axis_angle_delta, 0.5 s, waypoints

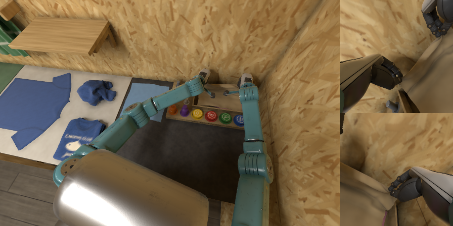R 809 -119 101, 36 2 -93, 93 7 36, 0, tips 16 43 123, 27 49 125, 4 49 124. L 756 68 101, 34 3 -94, -94 -7 -34, 0, tips 16 -44 122, 24 -53 125, 5 -52 123. Base. Camera 188 -53 781, 40 26 -88, 46 -89 -6

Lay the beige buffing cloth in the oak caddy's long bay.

right position: 0.0 0.0 -2.8; rotation: -0.15 0.94 0.31 1.2; gripper: 0.0; thumb: 0.2 2.2 -1.1; index: -0.8 -1.3 -0.7; middle: 0.1 -0.6 -0.3
left position: 0.0 0.0 -2.9; rotation: -0.04 0.95 0.30 1.5; thumb: 0.2 -2.0 -1.0; index: -0.4 1.4 -0.6; middle: 0.0 0.4 -0.2
